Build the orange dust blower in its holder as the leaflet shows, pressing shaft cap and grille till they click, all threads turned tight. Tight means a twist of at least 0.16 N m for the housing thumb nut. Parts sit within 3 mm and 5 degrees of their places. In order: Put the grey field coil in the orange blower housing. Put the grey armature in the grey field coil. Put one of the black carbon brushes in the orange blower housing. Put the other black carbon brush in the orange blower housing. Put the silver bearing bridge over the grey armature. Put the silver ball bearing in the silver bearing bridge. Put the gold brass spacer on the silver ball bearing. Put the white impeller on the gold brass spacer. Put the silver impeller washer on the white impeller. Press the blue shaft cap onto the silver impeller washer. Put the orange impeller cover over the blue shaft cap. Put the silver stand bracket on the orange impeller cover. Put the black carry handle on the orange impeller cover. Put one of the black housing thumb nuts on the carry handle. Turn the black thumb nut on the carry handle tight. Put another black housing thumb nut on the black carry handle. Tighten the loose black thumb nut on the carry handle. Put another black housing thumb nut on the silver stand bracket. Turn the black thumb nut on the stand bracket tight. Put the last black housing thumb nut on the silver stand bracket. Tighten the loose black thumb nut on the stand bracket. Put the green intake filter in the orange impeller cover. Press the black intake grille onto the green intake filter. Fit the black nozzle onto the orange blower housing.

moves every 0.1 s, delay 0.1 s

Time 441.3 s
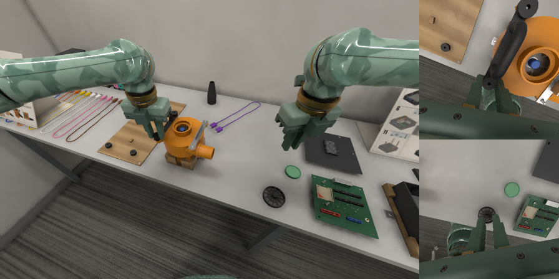C548 R549581317501600501599499517014e612522283 L457590333499600500594501466022e396536295 E500548

L500501498500550500500
L501501498500546500500
L501501499500530500500
L501501499500510499510
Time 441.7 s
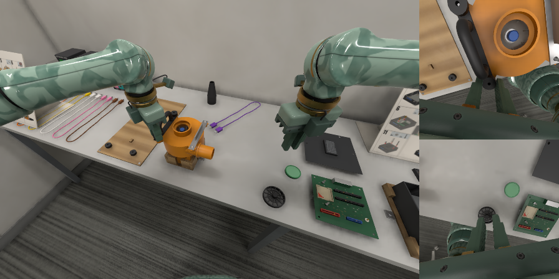C548 R549581317501600501599499517014e612522283 L457590333499600501551501414022e396540295 E500548

L501501499500483500507
L500500499500460500500
L500499500500450500500e500489500
L500499499500450500500
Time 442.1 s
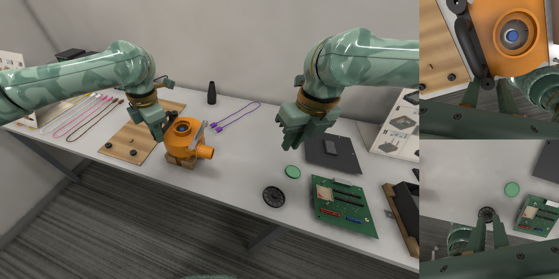C548 R549581317501600501599499517014e612522283 L457590333499600500576501435029e395537295 E500548

L500499499500450500500
L500499500500450500500
L500499500500449500500
L500499500500453500500
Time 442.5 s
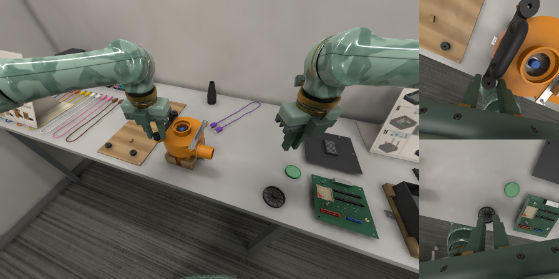C548 R549581317501600501599499517014e612522283 L457590333499600500600501505029e396531295 E500548

L500499500500470500500
L500499499500492500485
L500499499500518500500
L500500499500539500500
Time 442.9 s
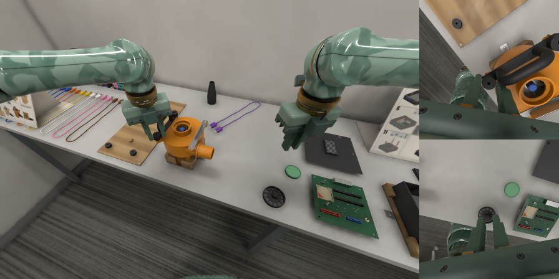C548 R549581317501600501599499517014e612522283 L457590333499600499593501536022e396529295 E500548

L500500499500549500500
L500500499500551499500
L500500499500551499500
L501500499500550500500e499518500
